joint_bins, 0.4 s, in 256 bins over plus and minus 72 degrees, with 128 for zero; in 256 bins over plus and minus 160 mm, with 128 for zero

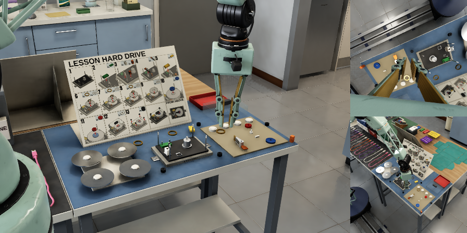R joints -4 55 97 1 29 -32, 842 62 116, -2 1 -100, -57 82 2, 18. Torso joints 288. Base. Camera -110 -517 665, 69 57 -44, 64 -77 0

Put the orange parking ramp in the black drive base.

135 136 106 128 143 149 26 128 128 128 128
